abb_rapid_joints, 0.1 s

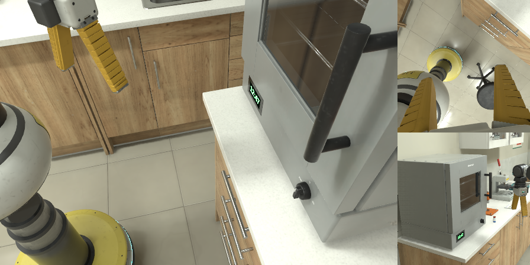R joints 60 -10 120 0 90 -60, 197 -292 1131, 0 0 -100, 0 -100 0, 111. Torso joints 199. Camera -73 -712 1465, 56 39 -73, 53 -84 -4
MoveAbsJ [60.2,-9.6,120.3,0.0,90.0,-60.2], vmax, fine, tool0;
g_MoveTo 111.0;
Set_torso [198.8];

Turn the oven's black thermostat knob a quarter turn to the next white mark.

MoveAbsJ [62.5,-8.6,121.6,2.1,88.1,-61.5], vmax, fine, tool0;
g_MoveTo 70.9;
